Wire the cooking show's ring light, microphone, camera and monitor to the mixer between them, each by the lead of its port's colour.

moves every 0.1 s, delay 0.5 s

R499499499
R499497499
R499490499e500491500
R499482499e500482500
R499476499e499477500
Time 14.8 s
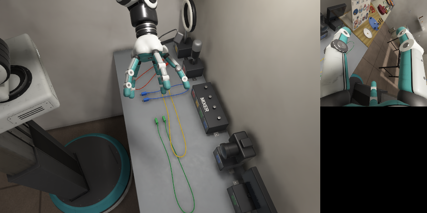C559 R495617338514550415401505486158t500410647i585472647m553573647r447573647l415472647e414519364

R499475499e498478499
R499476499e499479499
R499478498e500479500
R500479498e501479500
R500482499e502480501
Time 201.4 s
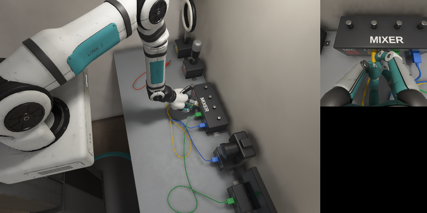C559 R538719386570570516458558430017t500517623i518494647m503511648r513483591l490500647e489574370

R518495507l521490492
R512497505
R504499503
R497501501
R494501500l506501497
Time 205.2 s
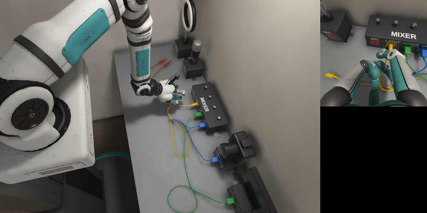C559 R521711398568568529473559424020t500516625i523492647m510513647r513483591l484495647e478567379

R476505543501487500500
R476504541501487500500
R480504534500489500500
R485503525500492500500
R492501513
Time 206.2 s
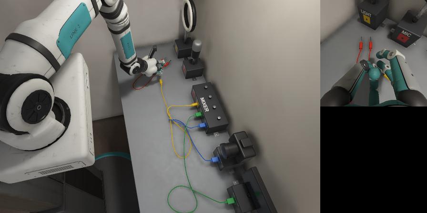C559 R497715445549567556509560420020t500516625i523492647m510513647r513483590l484495647e459573390

R502500503
R507502509
R514504516501499500500
R519506521
R520510523
R517515521
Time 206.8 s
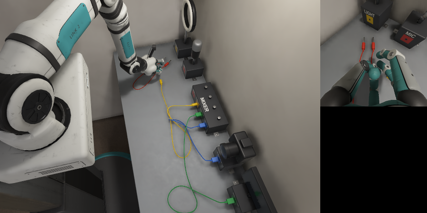C559 R496715446549567556509560421020t500517624i523492647m510513647r513483591l484495647e458573390

R512518514
R506517506
R502513501
R500510500
R500506500
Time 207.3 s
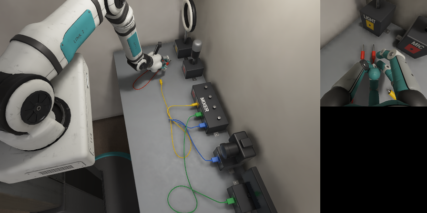C559 R504718455548566557510561421020t500516625i523492647m510513647r513483590l484495647e461580389

hold
hold
Ri492503500m493492498l510504498
Rm488484489l519507488
Rm489486489
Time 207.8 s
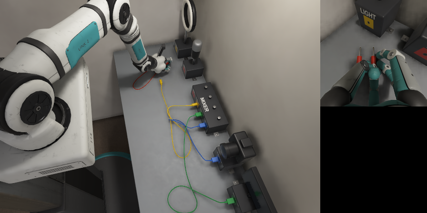C559 R508727460548566557510561421020t500516625i523492647m510513647r513483591l484495647e462591388

Rm488489489l515508489
Rl512509490
Rl511510491
hold
hold
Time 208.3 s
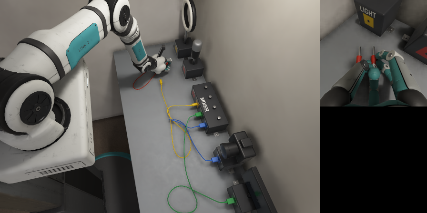C559 R508728460548566557510561421018t500516625i519494647m509510647r513483591l489495647e462592388

hold
R499489499500501500500
R499478499500503500500
R500466497500505500500
R501461490500507500500
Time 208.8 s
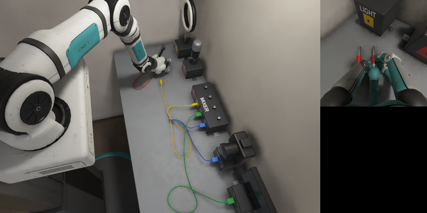C559 R508728460548566557510561421018t500516625i516495647m509509645r513483591l490495645e462592388

R504468475500510501500
R507482460499512501500
R509494451499513500500
R509500449499512500500
R509502449500512500500
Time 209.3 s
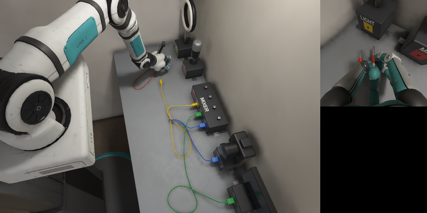C559 R508720459550567555507561421018t500517624i515495647m509509645r513483591l489495645e462583389

R510502449500513500500
R509503449499513500500
R509502449499512500500
R510502449500512500500
R511504451500513500500
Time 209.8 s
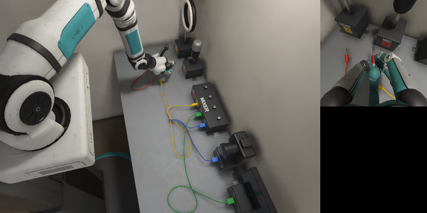C559 R512712439560568543490560420018t500517624i515495647m509509645r513483591l489495645e464570387

R517508462500512500500
R522512474499511500500
R522512488499509500500
R517510498500505500500
R508505501500502500500
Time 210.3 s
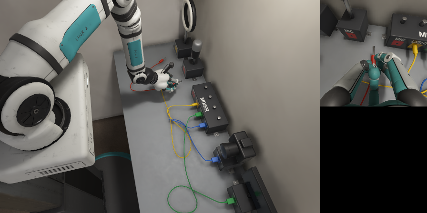C559 R517713411567568528471559425018t500516624i515495647m509509645r513483591l489495645e470569384

hold
R499499500
hold
R500499499
R501499499
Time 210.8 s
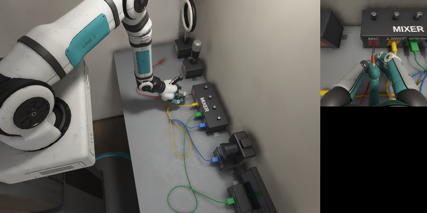C559 R528719399571569516458559431018t500517624i515495647m509509645r513483591l489495645e477575380

R502499499500501501500
R504499499
R505499500
R506499500
R506499501
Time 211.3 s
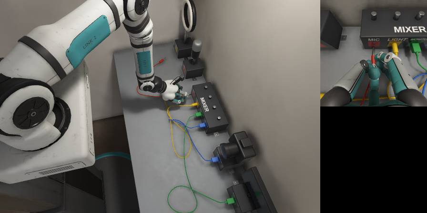C559 R529720400571569515458559431018t500516625i515495647m509509645r513483591l489495645e477575380

R506498501
R506498500
R505497500
R506497501
R506498501
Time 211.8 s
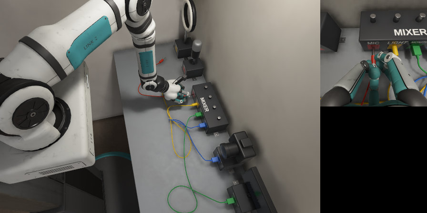C559 R531720400570569515457558431018t500517624i515495647m509509645r513483591l489495645e479575379

R506498501
hold
hold
hold
Ri504499500m506509500l490497500
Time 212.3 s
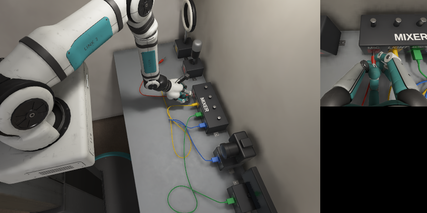C559 R534719401570570515457558431018t500517624i515495647m508511646r513483591l489496645e480575378

hold
Rm507508500l490496500
Rt500503496i502499500m506507500l492497501
Rm501501501l498499501
Rm499498501l502500501
Rt500502497m498496501l503501501
hold
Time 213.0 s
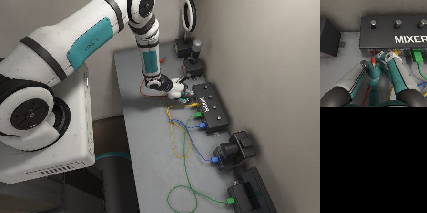C559 R536719401570569515457558431021t500517624i517495647m510515645r513483591l484496644e481575378

Rt500502498m499498500
hold
hold
R494500497
R489502495501499499500
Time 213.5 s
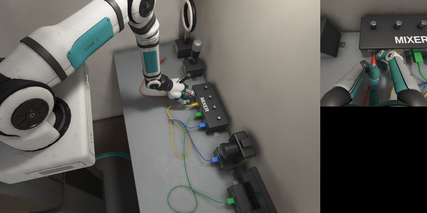C559 R536719401570569515457558431025t500517623i519494647m513518646r513483591l479493646e481575378

R487503495
R488503495500499499500
R493501497500499499500
R497500498
hold
hold
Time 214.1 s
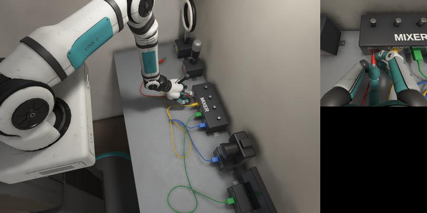C559 R533720400571569515458559431023t500516625i519494647m512516646r513483590l480494646e480576378

Ri498501500m493491500l510503500
hold
Rl510503499
Rm495493498l509503498
hold
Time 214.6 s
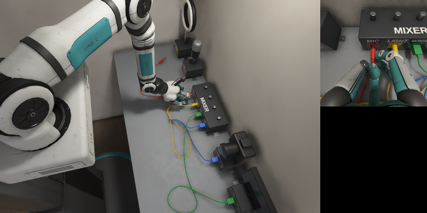C559 R530721399571568516459559431023t500516624i519494647m512516646r513483591l480494646e479577379

hold
Rm496496498l507501498
Rm495494496l509502496
Rt500503497m493492495l512502495
Rm492490493l514503493
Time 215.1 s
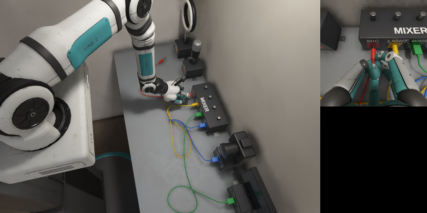C559 R530721399571568516459559431015t500516625i518495647m506507646r513483590l490497646e479577379

Rm490489492l515504491
Ri499500499m489489489l515504489
R501498499
R502497500
R504496500
R506495501t500502497m497499499l502502498
R508494502i500499501m497497499l504502498
R510494502m497495498l507501496
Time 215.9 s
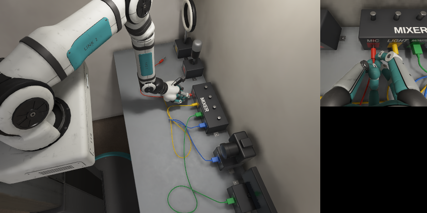C559 R530721399571568516459559431015t500517624i518494647m506506647r513483591l493497647e479577379

R510495502m497490496l512498494
R511496502t500503497m498485493l518495492
R512496503i500501500m500480491l522492490
R512496503
Rm502493497l508496497
